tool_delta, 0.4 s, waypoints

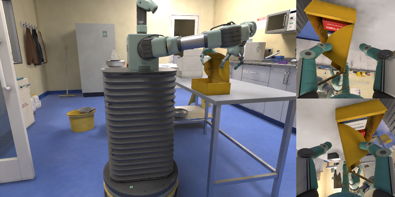R 507 79 1153, -10 82 56, -84 -37 39, 80, tips 0 -48 147, 41 24 146, -41 24 146. L 471 79 1350, 10 82 -56, 66 37 65, 79, tips 0 48 146, 42 -23 146, -42 -23 147. Base. Camera 1071, 0 25 97, 100 1 0

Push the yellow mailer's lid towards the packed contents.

R528517518500500500500t500501500i500500500m500500499 L528483518500500500501t500499500i500499500m500499500 B500500500
